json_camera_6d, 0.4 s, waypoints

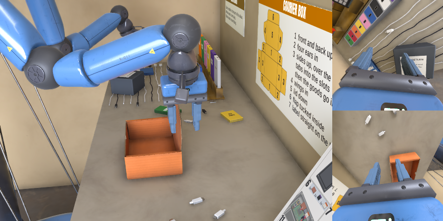R 43 33 841, 5 83 56, -99 11 -7, 44. L -109 -228 1622, 38 77 51, -61 62 -48, 81. Base. Camera 557, -6 -92 -40
{"right": {"position": [0.043, 0.033, 0.841], "rotation": [0.118, 0.549, -0.827, -0.992, 0.106, -0.070], "gripper": 0.044}, "left": {"position": [-0.109, -0.228, 1.622], "rotation": [0.691, 0.131, -0.711, -0.614, 0.625, -0.482], "gripper": 0.081}, "base": [0.000, 0.000, 0.000]}

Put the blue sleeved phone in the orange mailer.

{"right": {"position": [0.042, 0.033, 0.842], "rotation": [0.117, 0.549, -0.827, -0.992, 0.106, -0.070], "gripper": 0.043}, "left": {"position": [-0.138, -0.273, 1.734], "rotation": [0.911, -0.192, -0.366, -0.217, 0.532, -0.819], "gripper": 0.091}, "base": [0.000, 0.000, 0.000]}
